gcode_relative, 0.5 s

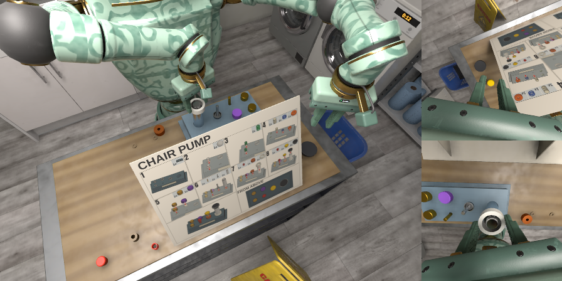R 325 -1 165, 0 0 -100, 26 -96 0, 50. L 571 233 255, 0 -1 -100, -55 -84 1, 24. Base. Camera 754 -124 729, -45 17 -87, 40 92 -3

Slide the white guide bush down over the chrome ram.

T1 G91 G1 X0.1 Y-0.9 Z-30.8 A0.0 B0.0 C0.0 S46.2
